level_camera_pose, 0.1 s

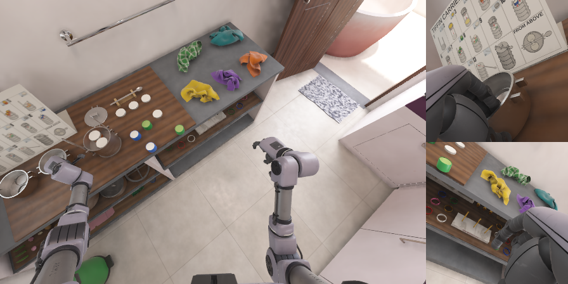R 212 683 211, -2 100 4, -45 -4 89, 39, tips 15 9 124, 24 84 125, 5 44 74, -11 40 66, -27 37 59. L -744 812 196, -30 95 12, 87 33 -36, 14, tips 15 -32 124, 22 -61 125, 5 -61 125, -12 -61 122, -33 -70 109. Base. Camera 856, 0 93 36, 100 0 0
R553671303498600504455496589039t500500500i500500500m500500500r500500500l500500500 L314703299470595512587533464014t500500500i500500500m500500500r500500500l500500500 B500500500

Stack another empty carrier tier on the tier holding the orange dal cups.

R553671303498600504455496589040i500500501r500500499l500500499 L314703299470595512587533464006t500496500i500505500m500505500r500505500l500499500
